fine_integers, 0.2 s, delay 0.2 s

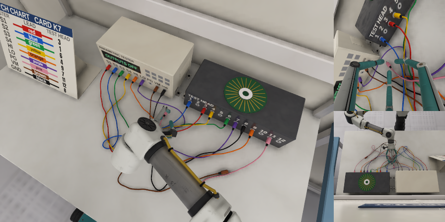R 655 -140 57, 73 3 -68, -68 -3 -73, 35, tips 0 -24 199, 21 12 200, -21 12 199. Base. Camera 386 -288 724, 40 21 -89, 47 -88 0
65465,-14001,5668,-17712,16959,-7353,3545,0,-2392,19946,2103,1224,19970,-2099,1189,19940,0,0,0

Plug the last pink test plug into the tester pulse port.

65605,-13787,5487,-17711,16937,-7354,3583,0,-2339,19971,2118,1214,19963,-2076,1220,19966,5,19,-3
